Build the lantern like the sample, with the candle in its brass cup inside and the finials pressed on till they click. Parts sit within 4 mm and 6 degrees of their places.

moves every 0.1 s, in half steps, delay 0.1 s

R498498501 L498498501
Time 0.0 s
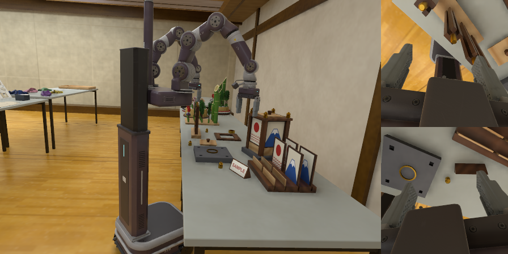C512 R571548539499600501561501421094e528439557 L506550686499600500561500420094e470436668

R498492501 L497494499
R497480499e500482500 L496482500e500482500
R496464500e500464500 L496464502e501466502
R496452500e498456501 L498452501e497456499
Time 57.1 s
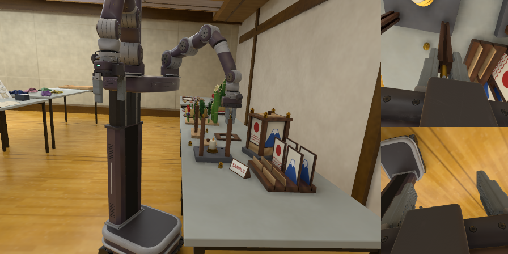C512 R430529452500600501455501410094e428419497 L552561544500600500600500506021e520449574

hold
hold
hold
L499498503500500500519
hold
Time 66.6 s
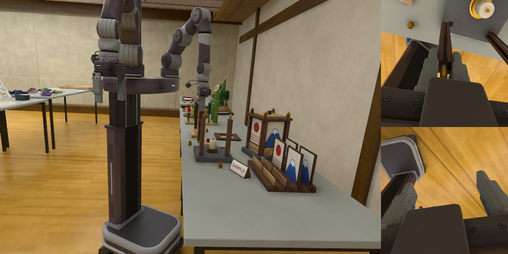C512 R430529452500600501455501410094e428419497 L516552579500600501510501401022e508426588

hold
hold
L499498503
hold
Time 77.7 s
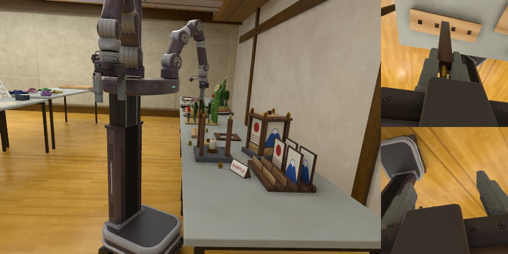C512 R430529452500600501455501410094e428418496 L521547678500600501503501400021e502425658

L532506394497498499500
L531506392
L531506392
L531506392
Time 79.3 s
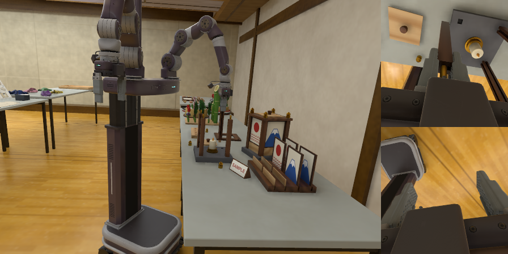C512 R431529452500600501455501410094e428418496 L548552586499600501505501400021e519433600

L508500470
L503500492497500499500
hold
hold
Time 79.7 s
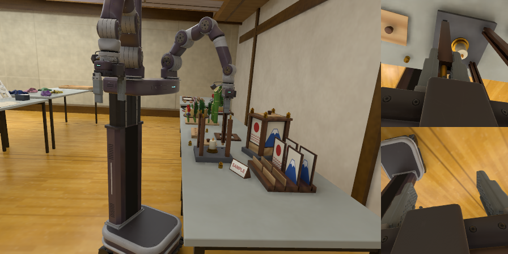C512 R430529452500600501455501410094e428418496 L551553578500600500506500400021e519436596

hold
hold
hold
L500498504
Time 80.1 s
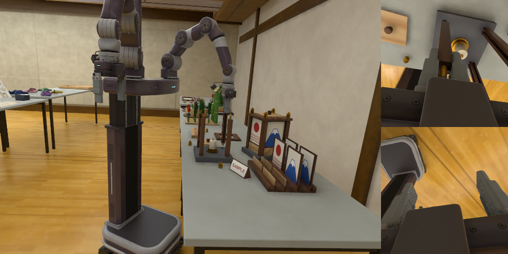C512 R430529452500600501455501410094e428418496 L551553578500600500506500400021e519436596

hold
hold
hold
L496510502
L495520503500502500500
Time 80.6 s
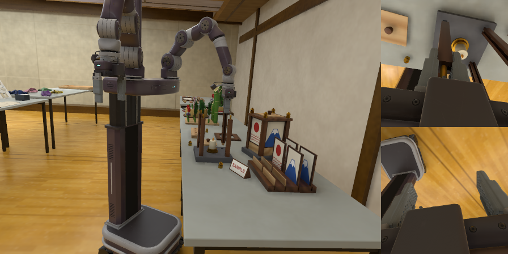C512 R430529452500600501455501410094e428418496 L551553578500600500506500400021e519436596

L496514502
hold
hold
hold
hold
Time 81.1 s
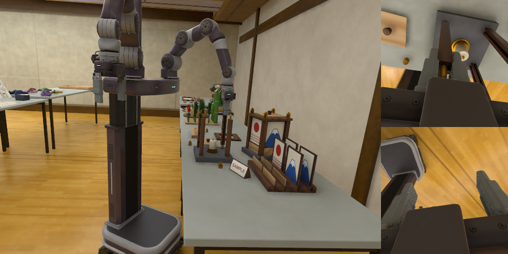C512 R430529452500600501455501410094e428418496 L551556578500600500505500400021e520438595

L499502503
L499506503
L499508503
L499506503
L499506503
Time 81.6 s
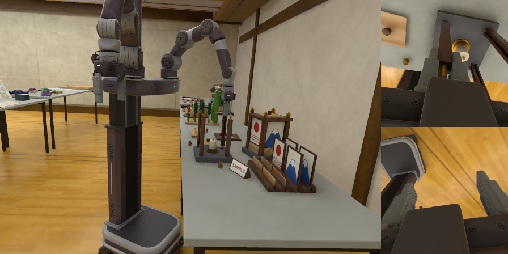C512 R430529452500600501455501410094e428418496 L550557578500600500505500400021e521439595

L499508503
L499498503
hold
hold
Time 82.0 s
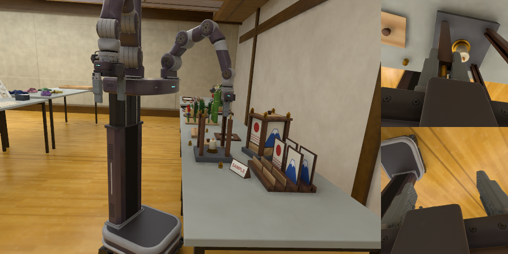C512 R430529452500600501455501410094e428418496 L550557578500600500505500400021e521439594

hold
hold
hold
L500492504
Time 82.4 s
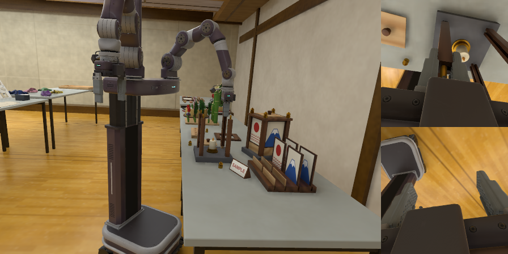C512 R430529452500600501455501410094e428418496 L551557578500600500505500400021e521439595

L502486504
L501488502
hold
hold
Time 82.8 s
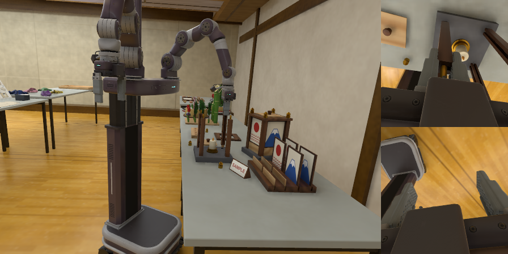C512 R430529452500600501455501410094e428418496 L551556578500600500505500400021e520438595

hold
L497502504
L497506504
L499506503
L499506503
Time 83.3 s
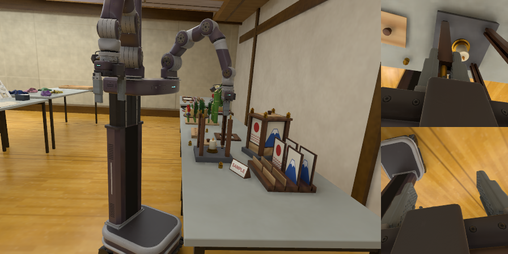C512 R430529452500600501455501410094e428418496 L551556578500600500505500400021e521438595

L499508503
L499508503
L499498503
hold
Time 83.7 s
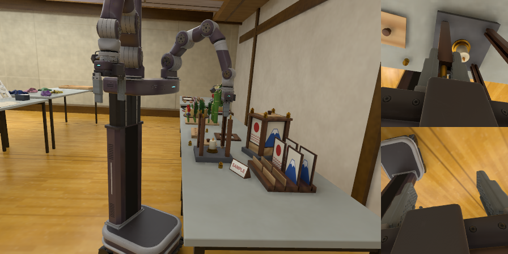C512 R430529452500600501455501410094e428418496 L551557578500600500505500400021e521439595

hold
hold
hold
hold
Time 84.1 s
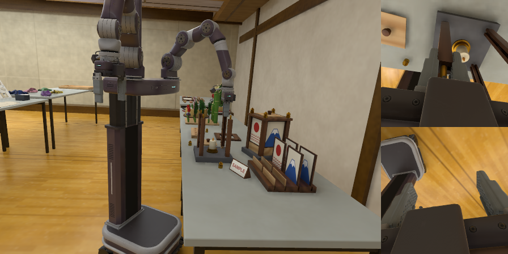C512 R431529452500600501455501410094e428418496 L551558578500600500505500400021e521439595

L499490503
L501486502
L501490502
L499496503
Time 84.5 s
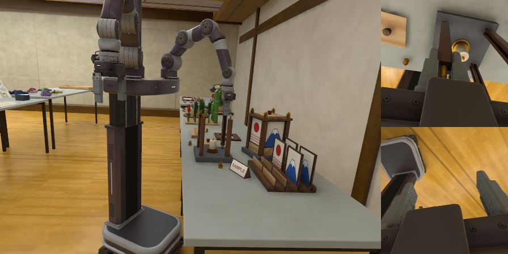C512 R430529452500600501455501410094e428418496 L551556578500600500505500400021e520438595

hold
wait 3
L499502503
L498506501
L498508501
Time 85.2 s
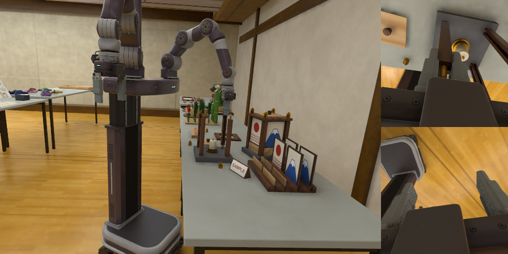C512 R430529452500600501455501410094e428418496 L551556578500600500505500400021e520438595

L499508503
L499506503
L499506503
L499508503
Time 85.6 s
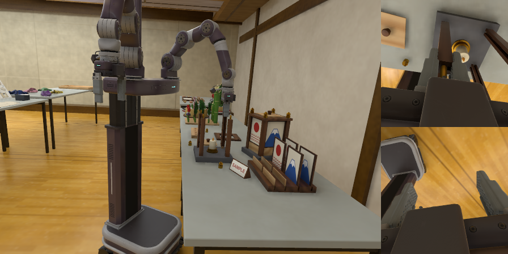C512 R430529452500600501455501410094e428418496 L551558578500600500505500400021e521439594

L499510503
L499510503
L499508503
hold
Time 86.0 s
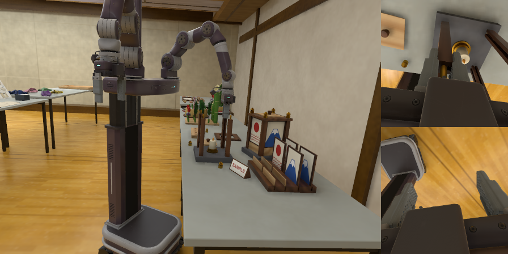C512 R430529452500600501455501410094e428418496 L551560578500600500505500400021e522441594

hold
L499498503
hold
L499498503500500500519
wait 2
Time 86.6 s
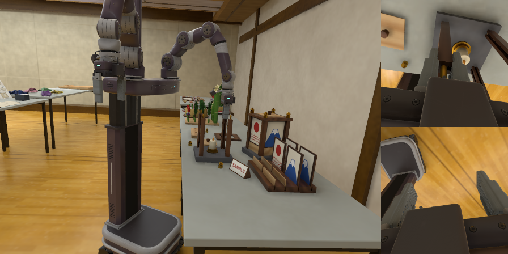C512 R430529452500600501455501410094e428418496 L551561578500600500505500400021e522442594

hold
hold
hold
hold
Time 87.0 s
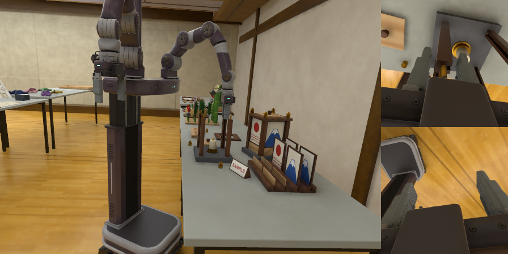C512 R430529452500600501455501410094e428418496 L551561578500600500505500400040e522442594

hold
hold
hold
hold
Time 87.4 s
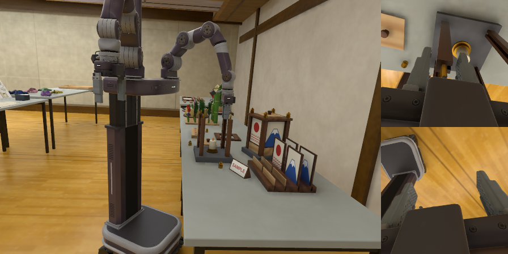C512 R430529452500600501455501410094e428418496 L551561578500600500505500400040e522442594

hold
hold
hold
L499478503
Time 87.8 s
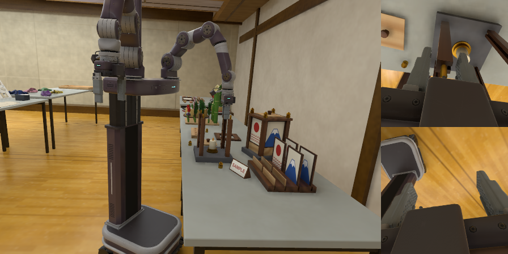C512 R430529452500600501455501410094e428418496 L551561578500600500505500400040e522442594

L499452503
L500428504500502500500
L502418510500506500500
L515436526500516500500
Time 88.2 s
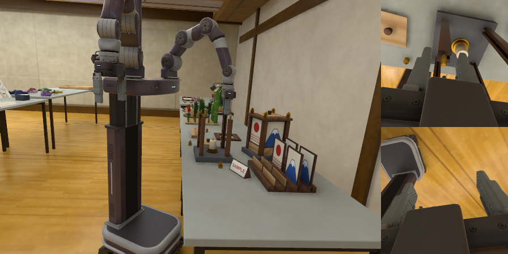C512 R430529452500600501455501410094e428418496 L551552578500600500504500400040e518435596

L527464543501526502500
L535496550501530502500
L538520553500532500500
L535540552500532500500
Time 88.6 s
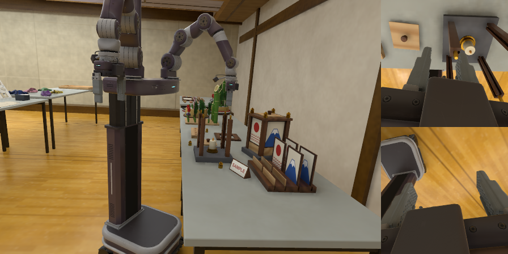C512 R430529452500600501455501410094e428418496 L556543585500600500487500401040e518430602

L533556551502532499500
L532566549501532497500
L528572546499528498500
L522562536502522499500
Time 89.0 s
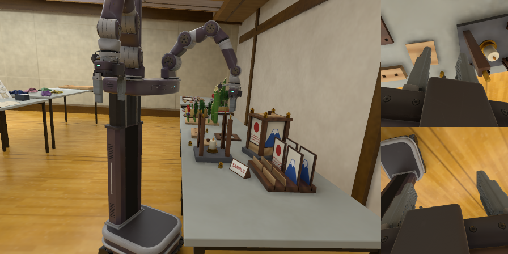C512 R430529452500600501455501410094e428418496 L564555596499600500463500407040e527439607

L515544528502516499500
L508522516499508498500
hold
hold
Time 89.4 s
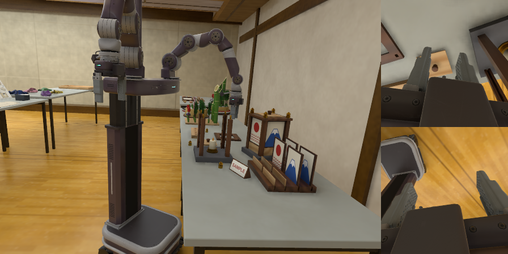C512 R431529452500600501455501410094e428418496 L568565601499600500452499412040e533447610

L498498501502500499500
hold
hold
hold
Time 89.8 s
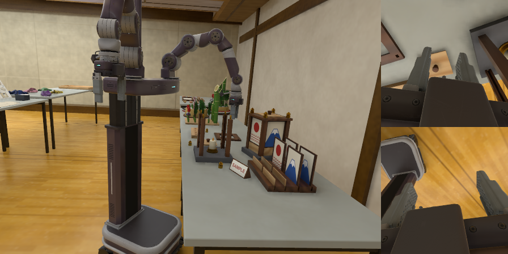C512 R430529452500600501455501410094e428418496 L567565601500600500452500412040e533447610

B502496500
B507490500
B512483500
B516476500
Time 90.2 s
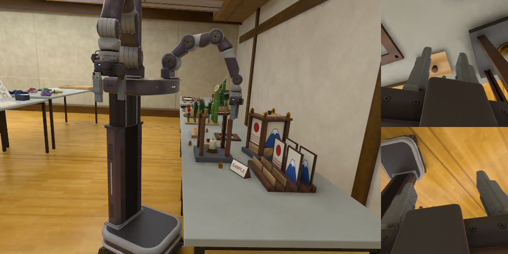C512 R431529451500600501455501410094e428418494 L568565600500600500452500412040e533447607

L501500493 B520470500
B525464501
B528459501
B530454500
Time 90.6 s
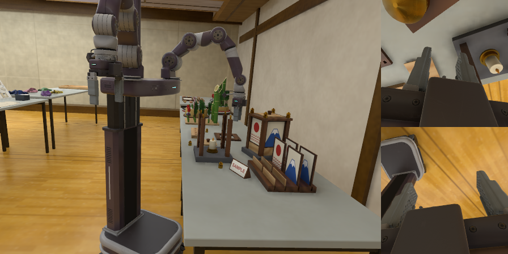C512 R433529435500600501456501410094e430418479 L570565584500600500452500412040e535448592

B533450500
B536447501
B538445501
B538444500
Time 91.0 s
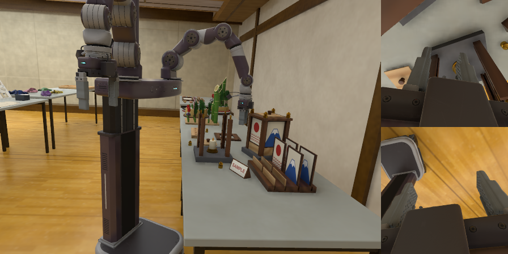C512 R436529409500600501456501410094e434418453 L573565558500600500452500412040e538448566

B538443500
B539442501
B538443501
B536446501
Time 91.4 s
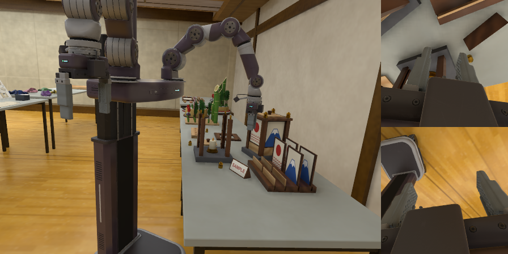C512 R441529378500600501456501410094e438418422 L577565528500600500452500412040e542447536

B534450500
B532453500
B529457501
B525462501
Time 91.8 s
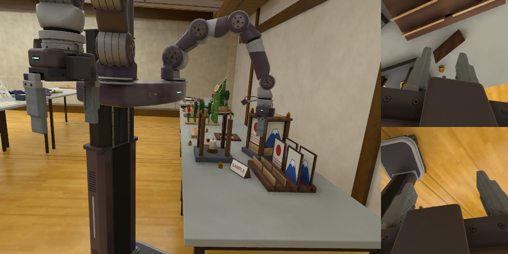C512 R445529350500600501456501410094e442418395 L581565501500600501453500412040e546447509

B522468500
B518474500
B513480500
B508487500
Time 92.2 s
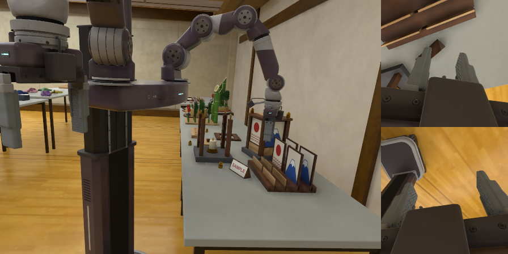C512 R447529333500600501456501410094e444418378 L583565483500600501453500412040e548447492

hold
hold
hold
hold
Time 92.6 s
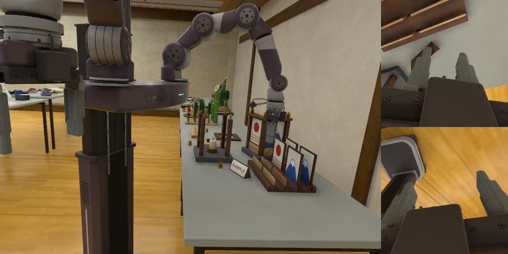C512 R448529329500600501456501410094e444418374 L584565480500600500453500412040e549447488

hold
hold
hold
hold
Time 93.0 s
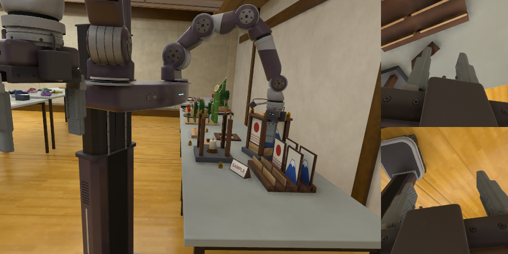C512 R448529329500600501456501410094e445418374 L584565480500600500453500412040e549448488

hold
hold
L501510522500512500497
L503524543500524500493
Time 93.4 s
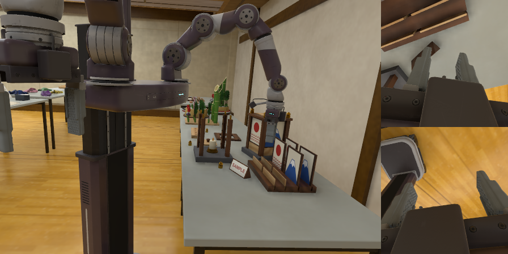C512 R448529329500600501456501410094e445418374 L584565480500600500453500412040e549447488

L504536565500538500500
L505546582500548500495
L506552592500554500500
L507552594502556499500
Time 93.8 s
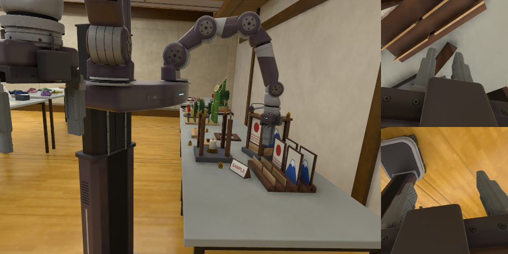C512 R448529329500600501456501410094e445418374 L585573493499600500431499428028e553453496

L507552594502556499500
L506552592502554499500
L505550590501554497500
L505546586501552497497
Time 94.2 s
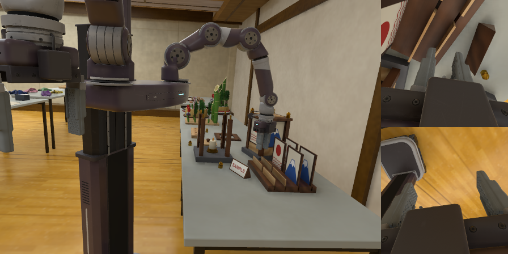C512 R448529329500600501456501410094e445418374 L586585513499600500407499463028e557464510

L504536569502540499500
L502526547502528499500
L500512524502514499500
L499502507502504499500
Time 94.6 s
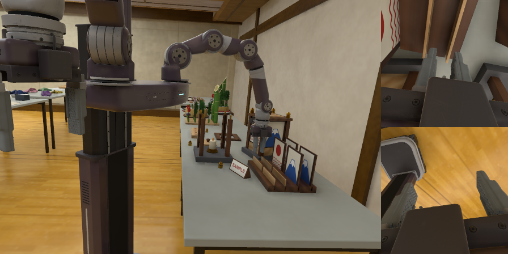C512 R448529330500600501456501410094e445418374 L588593527499600499400499493025e557473520

hold
hold
hold
hold
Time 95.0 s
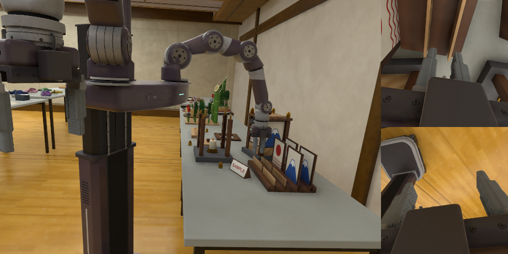C512 R448529329500600501456501410094e445418374 L588594528500600500400500495025e557474521

L491514485
L483530468500498500500
L484536475
L490536487
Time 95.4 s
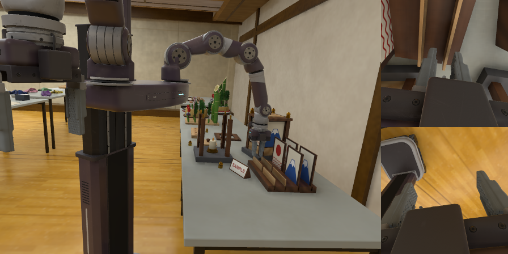C512 R448529330500600501456501410094e445418374 L586598524499600500400499494025e558476519

L496522495
hold
hold
L498498501500500500475
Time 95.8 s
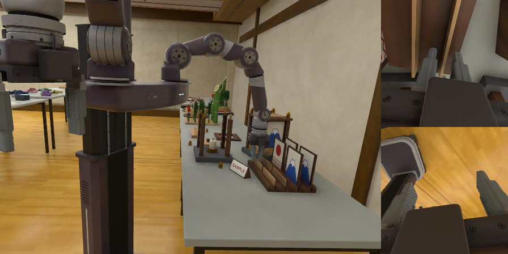C512 R448529330500600501456501410094e445418374 L585602523499600500400499494025e558481518

hold
hold
hold
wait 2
L498478501
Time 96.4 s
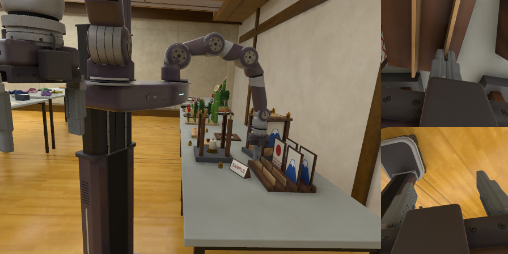C512 R448529330500600501456501410094e445418374 L585602523499600500400499494004e558481517

L498452501
L496426506
L493412514
L485410534
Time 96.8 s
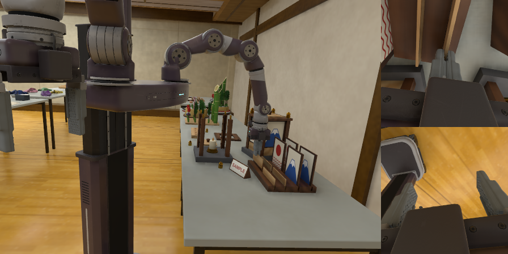C512 R448529330500600501456501410094e445418374 L585593523500600501400500494004e557471518

L476416553
L470420567
L466426573
L462428575
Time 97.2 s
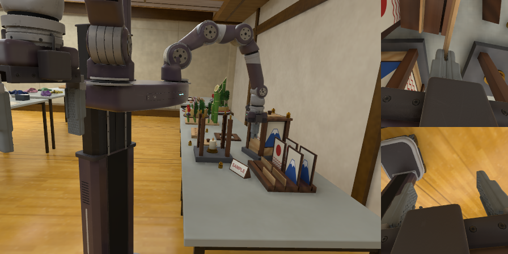C512 R448529329500600501456501410094e445418374 L581574534500600500400500494004e550455524

L462428573
L459426572
L456426571
L453426569
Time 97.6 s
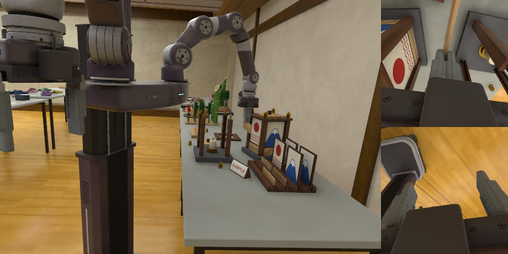C512 R448529330500600501456501410094e445418374 L573558549500600500400500494004e540442532

L449428566
L443432562
L436440557
L435462541
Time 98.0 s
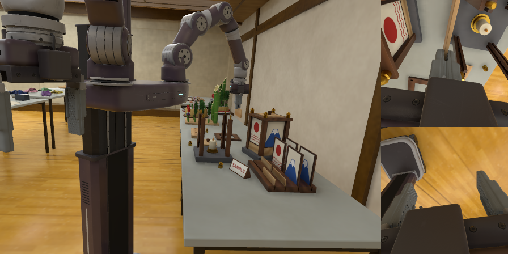C512 R448529330500600501456501410094e445418374 L562543564500600500400500494004e527431537

L444482526
L468494513
L489498505
hold
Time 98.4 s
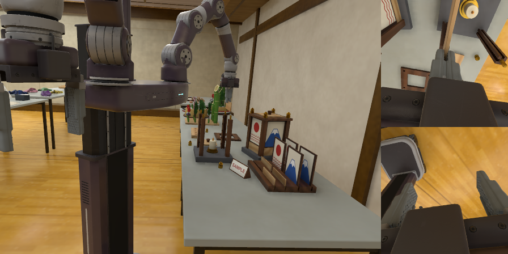C512 R447529330500600501456501410094e445418374 L551538570500600500400500494004e520427539

hold
hold
hold
L497500499
hold
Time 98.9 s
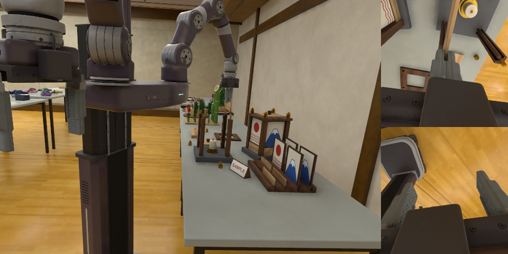C512 R448529330500600501456501410094e445418374 L551538570499600500400499494004e520427539

L499498498
hold
hold
hold
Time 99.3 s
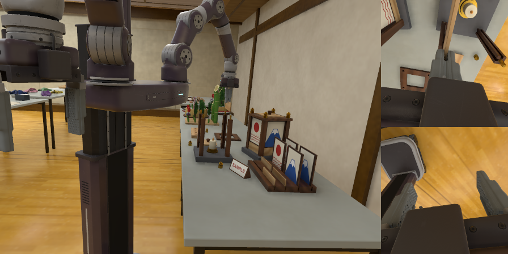C512 R448529330500600501456501410094e445418374 L551538570500600500400500494004e519427539

L499502483500502500500
L499504470
L499510474
L499514485
